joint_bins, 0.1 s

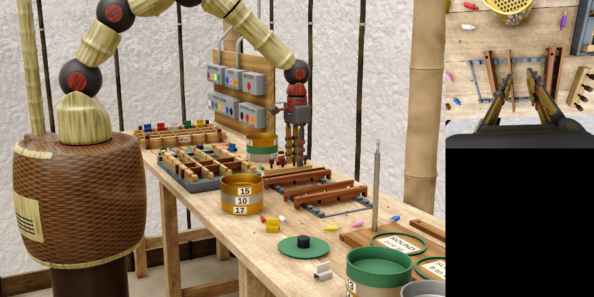R joints 40 32 30 72 1 46 -18, 541 -428 134, 0 1 -100, 39 92 1, 34. Torso joints 306. Base. Camera -814 -1468 605, 68 69 -25, 71 -71 -3

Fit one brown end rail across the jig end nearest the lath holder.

133 139 122 116 128 135 123 66 128 128 128 128
